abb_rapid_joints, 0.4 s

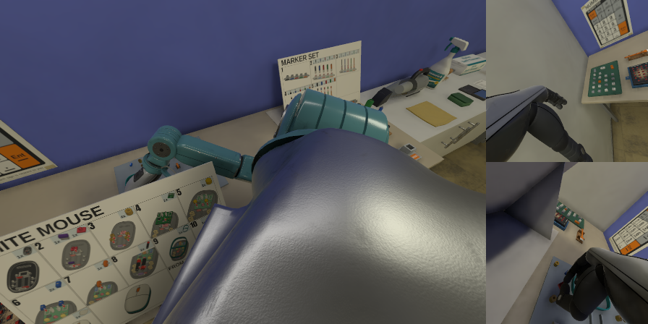R joints 12 26 -6 111 47 -80 -17, 436 -221 869, -8 8 -99, 80 60 -1, 0, tips 18 35 106, 19 53 108, 7 44 68. L joints 8 80 33 115 82 -92 20, 400 459 1183, 0 0 -100, -100 0 0, 96, tips 15 12 123, 21 -106 124, 4 -106 125. Torso joints 347. Base. Head -69 51. Camera 82 -71 1397, 23 -59 -78, -93 -36 0
T_ROB_R: MoveAbsJ [12.3,25.9,-6.2,110.7,46.5,-80.0,-17.2], vmax, fine, tool0;
T_ROB_R: g_MoveTo 0.0;
T_ROB_R: Set_thumb [17.6,35.3,106.1];
T_ROB_R: Set_index [18.9,52.6,108.3];
T_ROB_R: Set_middle [6.5,43.6,68.0];
T_ROB_L: MoveAbsJ [8.2,80.2,32.7,115.1,81.8,-91.7,19.6], vmax, fine, tool0;
T_ROB_L: g_MoveTo 96.0;
T_ROB_L: Set_thumb [15.1,12.0,123.1];
T_ROB_L: Set_index [21.2,-105.7,124.2];
T_ROB_L: Set_middle [4.1,-106.2,125.3];
Set_torso [347.3];
Set_base [0.0,0.0,0.0];
Set_head [-68.9,51.1];

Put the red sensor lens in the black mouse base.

T_ROB_R: MoveAbsJ [-0.2,34.4,10.3,115.8,56.1,-81.8,-21.4], vmax, fine, tool0;
T_ROB_R: Set_thumb [18.6,39.3,105.1];
T_ROB_R: Set_index [19.9,49.6,106.3];
T_ROB_R: Set_middle [6.5,43.6,67.0];
